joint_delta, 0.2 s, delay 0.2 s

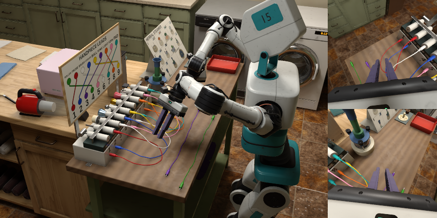R joints 126 17 -115 107 -78 98 -31, 438 -175 147, 22 -51 -83, -94 -34 -4, 21. L joints 131 34 -121 113 -89 88 -51, 486 247 155, 34 40 -85, 84 -53 9, 21. Torso joints 359. Base. Camera 140 1474 1119, 21 -81 -55, -97 -25 0

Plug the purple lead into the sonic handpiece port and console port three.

R463476475493560513658500 L465457472487550555659500 T499 B500500500
